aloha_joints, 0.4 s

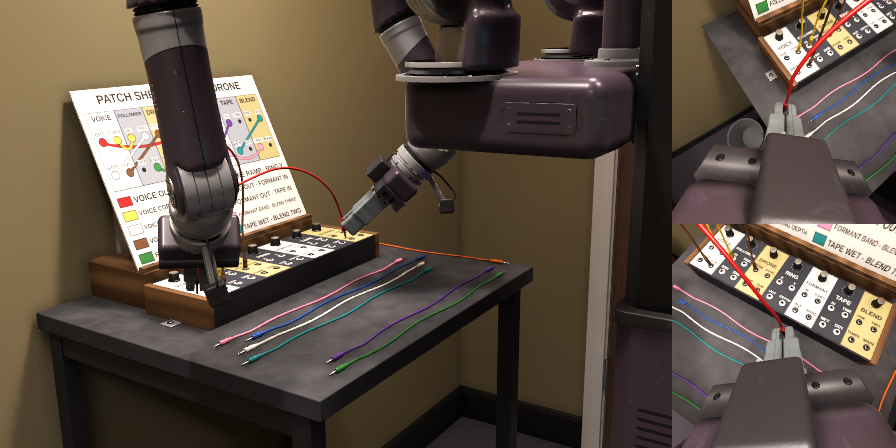R joints -13 55 38 115 -13 -73 -19, 386 -62 105, 62 37 -69, 61 -78 13, 6. L joints 44 49 43 95 -75 -48 -15, 390 281 105, 58 -45 -68, -66 -75 -7, 6. Torso joints 845. Base. Camera -342 953 409, 58 -78 -24, -80 -59 -3
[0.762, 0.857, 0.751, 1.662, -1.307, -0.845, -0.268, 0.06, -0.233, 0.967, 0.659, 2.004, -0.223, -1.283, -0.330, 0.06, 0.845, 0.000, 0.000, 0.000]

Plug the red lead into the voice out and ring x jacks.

[0.659, 0.909, 0.762, 1.627, -1.172, -0.955, -0.175, 0.00, -0.396, 1.025, 0.667, 1.920, -0.036, -1.380, -0.045, 0.00, 0.845, 0.000, 0.000, 0.000]
